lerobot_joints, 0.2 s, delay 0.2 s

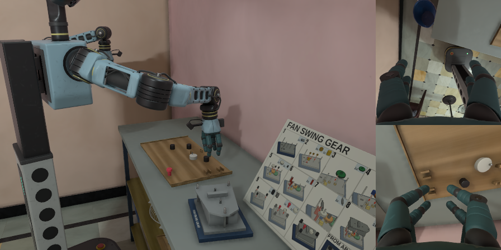R joints 56 71 -71 97 74 -76 -40, 465 -390 86, 6 -3 -100, 40 92 -1, 31, tips 18 -24 131, 19 24 131, -19 24 131, -19 -24 131. L joints 114 89 -95 129 -78 104 -48, 342 334 297, 0 0 -100, 0 -100 0, 112, tips 19 66 131, 19 -66 131, -19 -66 131, -19 66 131. Torso joints 742. Base. Camera -239 -1246 555, 54 78 -31, 82 -57 -1
{"right_j1.pos": 56.0, "right_j2.pos": 70.8, "right_j3.pos": -70.6, "right_j4.pos": 97.0, "right_j5.pos": 74.4, "right_j6.pos": -76.4, "right_j7.pos": -40.1, "right_grip.pos": 28, "right_thumb_x.pos": 18.3, "right_thumb_y.pos": -23.8, "right_thumb_z.pos": 130.6, "right_index_x.pos": 18.6, "right_index_y.pos": 23.5, "right_index_z.pos": 131.1, "right_middle_x.pos": -18.6, "right_middle_y.pos": 23.8, "right_middle_z.pos": 130.9, "right_ring_x.pos": -18.6, "right_ring_y.pos": -23.8, "right_ring_z.pos": 131.2, "left_j1.pos": 113.5, "left_j2.pos": 88.9, "left_j3.pos": -95.5, "left_j4.pos": 129.2, "left_j5.pos": -78.0, "left_j6.pos": 103.6, "left_j7.pos": -48.3, "left_grip.pos": 100, "left_thumb_x.pos": 18.6, "left_thumb_y.pos": 66.1, "left_thumb_z.pos": 131.1, "left_index_x.pos": 18.6, "left_index_y.pos": -66.0, "left_index_z.pos": 131.1, "left_middle_x.pos": -18.6, "left_middle_y.pos": -66.0, "left_middle_z.pos": 131.1, "left_ring_x.pos": -18.6, "left_ring_y.pos": 66.1, "left_ring_z.pos": 131.0, "t1.pos": 741.9, "forward.pos": 0.0, "left.pos": 0.0, "turn_left.pos": 0.0}

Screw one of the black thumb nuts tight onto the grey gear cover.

{"right_j1.pos": 56.6, "right_j2.pos": 57.0, "right_j3.pos": -71.9, "right_j4.pos": 88.8, "right_j5.pos": 68.5, "right_j6.pos": -76.3, "right_j7.pos": -35.3, "right_grip.pos": 28, "right_thumb_x.pos": 18.3, "right_thumb_y.pos": -23.8, "right_thumb_z.pos": 130.6, "right_index_x.pos": 18.6, "right_index_y.pos": 23.2, "right_index_z.pos": 131.0, "right_middle_x.pos": -18.6, "right_middle_y.pos": 23.4, "right_middle_z.pos": 130.9, "right_ring_x.pos": -18.6, "right_ring_y.pos": -24.1, "right_ring_z.pos": 131.2, "left_j1.pos": 113.6, "left_j2.pos": 89.0, "left_j3.pos": -95.4, "left_j4.pos": 129.4, "left_j5.pos": -77.9, "left_j6.pos": 103.6, "left_j7.pos": -48.2, "left_grip.pos": 100, "left_thumb_x.pos": 18.6, "left_thumb_y.pos": 66.1, "left_thumb_z.pos": 131.1, "left_index_x.pos": 18.6, "left_index_y.pos": -66.0, "left_index_z.pos": 131.1, "left_middle_x.pos": -18.6, "left_middle_y.pos": -66.0, "left_middle_z.pos": 131.1, "left_ring_x.pos": -18.6, "left_ring_y.pos": 66.1, "left_ring_z.pos": 131.0, "t1.pos": 741.9, "forward.pos": 0.0, "left.pos": 0.0, "turn_left.pos": 0.0}
